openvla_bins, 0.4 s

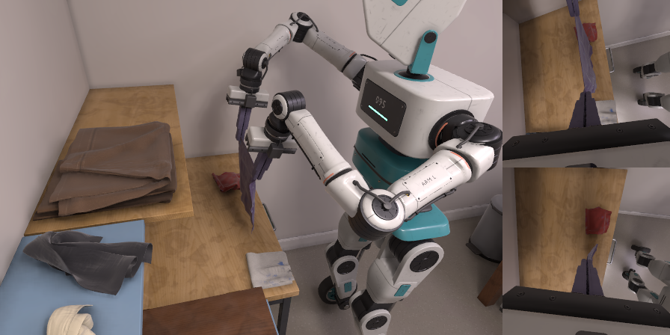R -39 -107 1107, -19 85 50, 95 3 31, 2. L 17 19 924, -26 62 74, 95 3 31, 2. Base. Camera 1575, 3 -83 -55

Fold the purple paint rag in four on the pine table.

127 132 134 124 128 128 0 126 131 138 161 129 139 0 128 128 128
